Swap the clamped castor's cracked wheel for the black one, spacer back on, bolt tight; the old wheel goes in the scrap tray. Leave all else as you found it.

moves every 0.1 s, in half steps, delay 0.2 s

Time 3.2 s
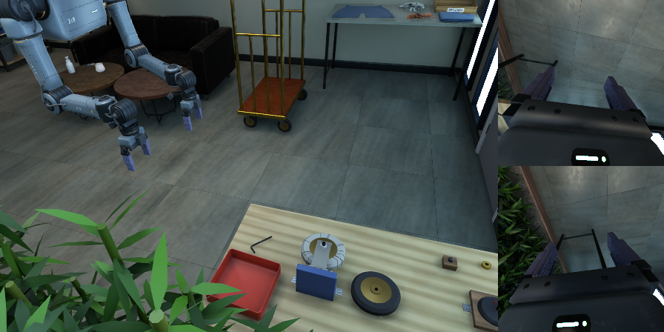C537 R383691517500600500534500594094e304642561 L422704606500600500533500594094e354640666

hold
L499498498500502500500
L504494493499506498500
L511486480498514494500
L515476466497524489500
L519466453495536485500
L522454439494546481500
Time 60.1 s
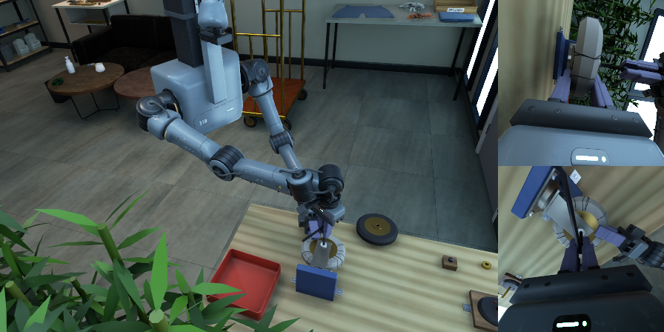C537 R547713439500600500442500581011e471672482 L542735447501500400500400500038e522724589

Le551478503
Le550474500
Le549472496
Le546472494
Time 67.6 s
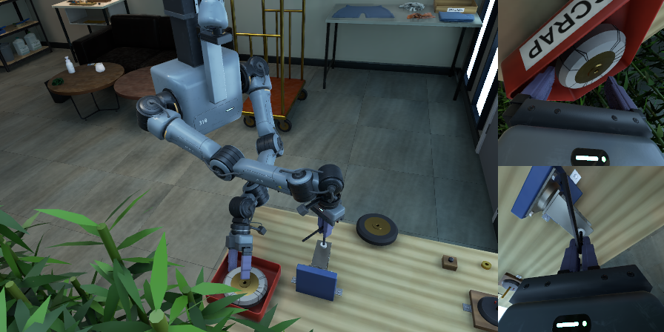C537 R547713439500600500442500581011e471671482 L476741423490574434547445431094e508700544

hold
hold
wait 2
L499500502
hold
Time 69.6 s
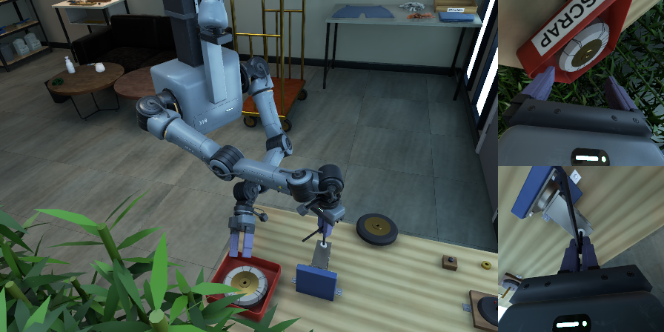C537 R547713439500600500442500581011e471671482 L478729433488557419549432445094e519711559

L564500573489500493500
L569502576489500493500
L572506572489502493500
L573506570491502492500
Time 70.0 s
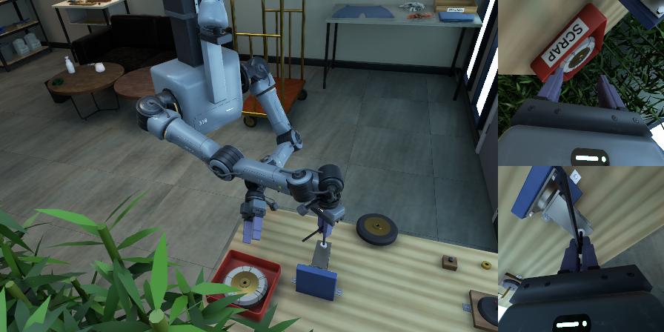C537 R547713439500600500442500581011e471671482 L488726444488548413546425453064e532715576

L577508569491500490500
L579510568491500490500
L580510566491500492500
L582510563491500490500
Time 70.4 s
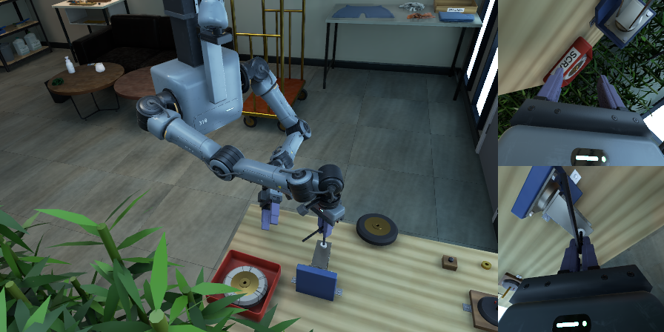C537 R547713439500600500442500581011e471671482 L503727461490542410541419458064e543714596

L583514561489500491500
L586514558489500491500
L587516555491502490500
L589516553491502490500
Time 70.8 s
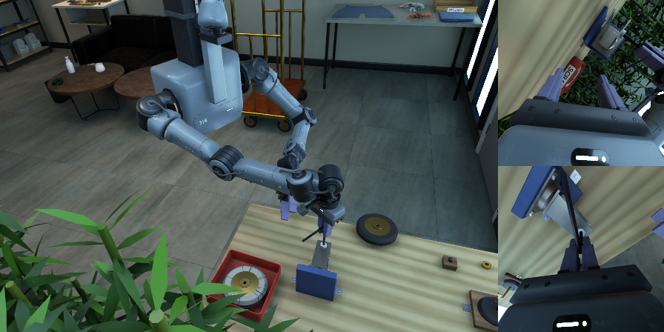C537 R547713439500600500442500581011e471671482 L524730477493535407535413465064e551709616

L590518548489500491500
L591518546489500491500
L590520542488500489500
L592520537488500489500
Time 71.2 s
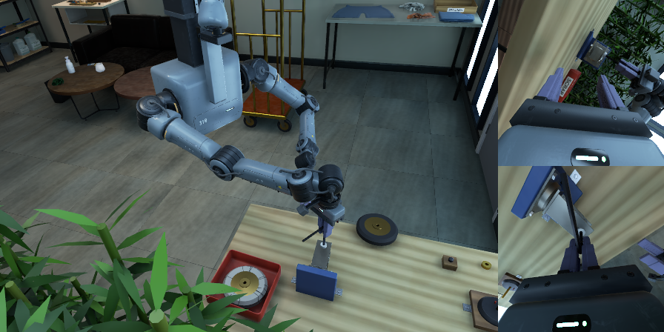C537 R547713439500600500442500581011e471671482 L543734488495528404528408472064e556701630

L595522532488500489500
L598522527488500487500
L598522521488500487500
L596522513488500487500
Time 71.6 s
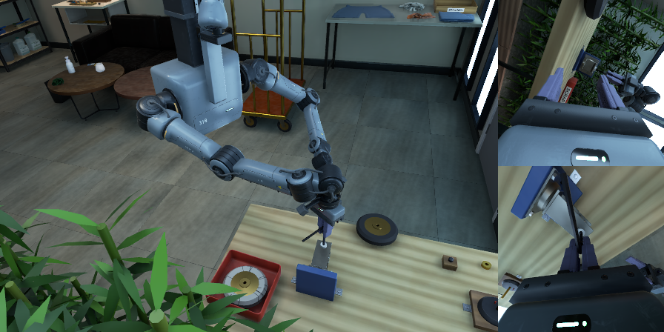C537 R547713439500600500442500581011e471671482 L564738497496520402520404480064e558696636

L597524502486500488500
L596524492485500486500
L585520485486500488500
L572518483488500489500
